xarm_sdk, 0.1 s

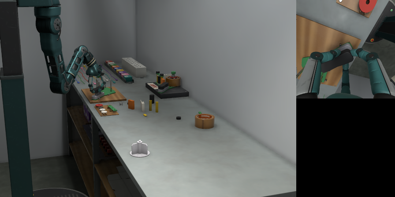R 341 200 868, 0 1 -100, -99 16 0, 30, tips 0 -24 152, 19 11 152, -22 12 152. Base. Camera -117 -2298 1526, 29 92 -27, 95 -30 0
arm.set_servo_cartesian([340.9, 199.6, 868.4, -179.9, 0.6, -99.3])
arm.set_gripper_position(175)
arm.move_thumb(0.0, -23.7, 151.7)
arm.move_index(18.9, 10.9, 151.6)
arm.move_middle(-21.6, 12.5, 152.0)
base.move(0.0, 0.0, 0.0)

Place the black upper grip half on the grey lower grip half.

arm.set_servo_cartesian([340.5, 197.8, 864.3, -179.3, 1.0, -99.3])
arm.set_gripper_position(85)
arm.move_thumb(-1.0, -0.8, 140.6)
arm.move_index(-4.5, -2.3, 138.3)
arm.move_middle(5.4, -8.5, 133.0)
